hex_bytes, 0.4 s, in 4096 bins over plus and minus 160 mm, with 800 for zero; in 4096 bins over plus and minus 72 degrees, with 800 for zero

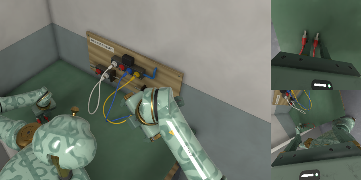R 14 617 504, -22 85 48, 56 52 -65, 110. L -455 1142 956, -17 96 21, 78 0 63, 28. Base. Camera 1943, 1 70 71, 100 -2 0

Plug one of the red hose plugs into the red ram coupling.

8008008008008008000008017F7851800800800BDF800800800
